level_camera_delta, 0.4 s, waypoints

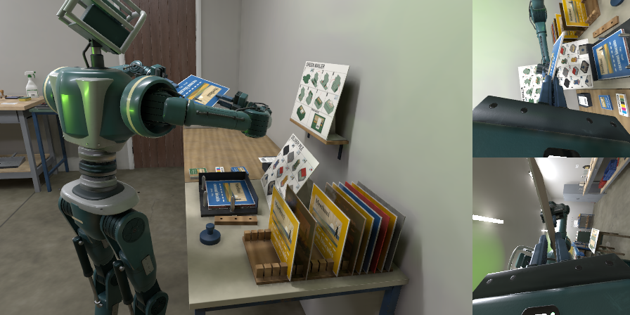R -70 200 1284, -93 -26 24, -18 93 31, 16. L -258 161 1297, 86 30 -40, -18 93 31, 2. Base. Camera 651, 1 34 94, 100 -4 0

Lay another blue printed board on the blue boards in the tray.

R504501499500500500508 L500500500500500500498 B500500500
